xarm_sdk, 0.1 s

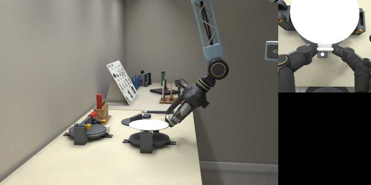R 539 -219 1000, 53 -31 -79, -51 -86 1, 25, tips 0 -24 175, 30 95 176, 0 24 177, -30 95 176. Camera 1141 934 1345, -36 -92 -17, -93 36 0
arm.set_servo_cartesian([539.2, -219.3, 1000.1, 179.6, -37.7, -30.1])
arm.set_gripper_position(137)
arm.move_thumb(0.0, -24.3, 174.8)
arm.move_index(30.3, 95.0, 175.9)
arm.move_middle(0.0, 23.6, 177.2)
arm.move_ring(-30.3, 94.6, 176.1)

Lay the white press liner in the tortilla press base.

arm.set_servo_cartesian([539.1, -217.9, 995.1, 179.6, -37.8, -30.1])
arm.set_gripper_position(55)
arm.move_thumb(0.0, 7.5, 159.0)
arm.move_index(30.3, 94.7, 176.0)
arm.move_middle(0.0, -23.8, 149.0)
arm.move_ring(-30.3, 94.5, 176.1)
